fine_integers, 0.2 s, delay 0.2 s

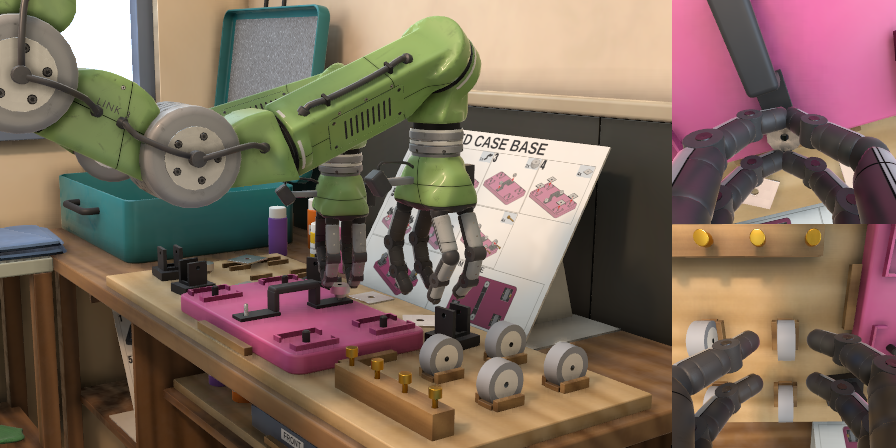R 492 -234 133, 0 0 -100, -2 100 1, 34, tips 18 -25 147, 18 25 147, -18 25 147, -18 -25 146. L 535 28 78, 0 0 -100, 34 94 0, 0, tips 18 5 145, 18 -4 144, -18 -5 146, -18 4 144. Base. Camera -167 -1060 404, 53 83 -19, 84 -54 0
49158,-23359,13349,346,-31395,-79,3356,1850,-2485,14651,1842,2471,14683,-1842,2491,14670,-1842,-2485,14634,53498,2835,7813,-5336,-30919,38,0,1826,516,14493,1842,-352,14377,-1842,-471,14553,-1842,401,14422,0,0,0

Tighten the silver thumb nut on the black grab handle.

49194,-23361,13331,344,-31391,-65,3339,1850,-2492,14649,1842,2564,14679,-1842,2502,14665,-1842,-2472,14628,53578,2933,7637,-18953,-25075,41,31,1885,-2198,12686,1842,3347,11537,-1842,3545,11342,-1842,-3375,11496,16,-11,-2
